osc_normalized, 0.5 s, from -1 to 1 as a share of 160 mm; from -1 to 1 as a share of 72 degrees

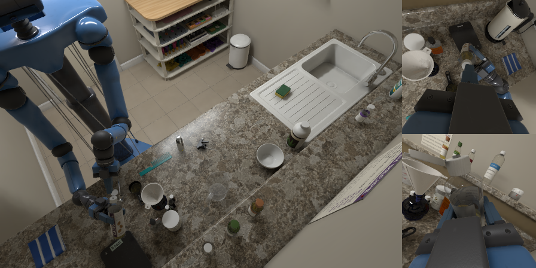R 685 -133 180, 87 48 10, 33 -72 60, 61. L 618 -85 303, 49 -41 -77, -52 -85 13, 0. Base. Camera 1104 79 1215, -43 28 -86, 61 79 -4

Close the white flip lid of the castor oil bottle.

[-0.004, 0.000, -0.001, 0.001, -0.004, 0.000, -0.16, -0.228, 0.119, -0.255, 0.000, 0.001, -0.007, 0.97, 0.000, 0.000, 0.000]
